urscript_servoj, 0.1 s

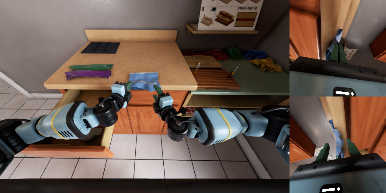R joints 99 35 -101 124 -25 -76 9, 550 -56 903, 95 29 -8, -8 -1 -100, 55. L joints 87 38 -78 122 -14 -64 -7, 588 79 923, 95 -29 -16, 17 0 99, 2. Torso joints 359. Base. Head 0 49. Camera 209 0 1257, 66 0 -75, 0 -100 0
servoj([1.7332, 0.6094, -1.7639, 2.1650, -0.4408, -1.3213, 0.1532]) # right
rq_move(127) # right
servoj([1.5257, 0.6713, -1.3677, 2.1269, -0.2468, -1.1192, -0.1266]) # left
rq_move(249) # left
set_torso([0.359])
set_base([0.000, 0.000, 0.0000])
set_head([0.0006, 0.8484])

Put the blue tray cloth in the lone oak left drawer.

servoj([1.7289, 0.5964, -1.7626, 2.1412, -0.4515, -1.3138, 0.1574]) # right
servoj([1.5252, 0.6714, -1.3678, 2.1267, -0.2486, -1.1187, -0.1261]) # left
rq_move(255) # left
set_head([0.0027, 0.8480])
